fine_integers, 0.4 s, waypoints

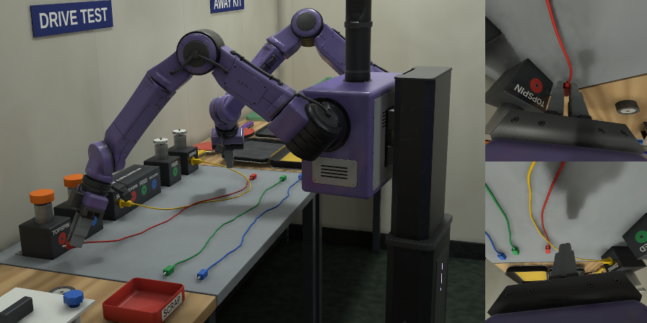R 524 -193 82, 20 -42 -89, 90 43 0, 0. L 574 455 52, 26 34 -90, -84 54 -4, 14. Base. Camera -477 1552 622, 46 -85 -26, -88 -47 -3
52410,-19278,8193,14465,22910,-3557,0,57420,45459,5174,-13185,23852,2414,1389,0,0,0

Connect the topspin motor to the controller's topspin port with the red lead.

51836,-21514,8411,15547,22292,-3830,2576,57395,45502,5166,-13201,23842,2410,0,14,0,4
